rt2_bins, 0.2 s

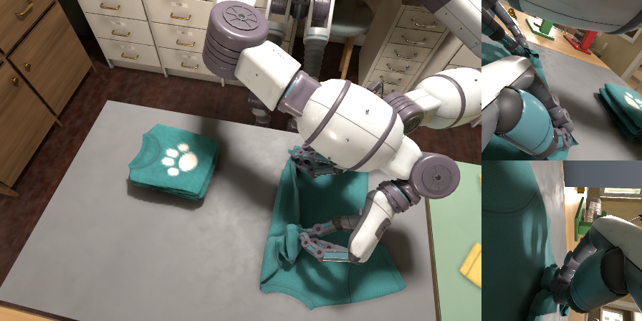R 860 100 61, -1 -82 -57, 100 -2 2, 0, tips 20 51 153, 31 63 155, 5 64 154. L 654 59 46, -2 -87 -50, -99 7 -8, 0, tips 19 -45 154, 30 -60 154, 6 -63 153. Base. Camera 1061 -14 694, -49 -10 -87, -19 98 0

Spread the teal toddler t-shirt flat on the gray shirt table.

0 128 129 118 122 128 128 255 128 128 128 128 128 128 128 128 128 128 129 124 120 128 129 255 128 128 128 128 128 128 128 128 128 128 128 128
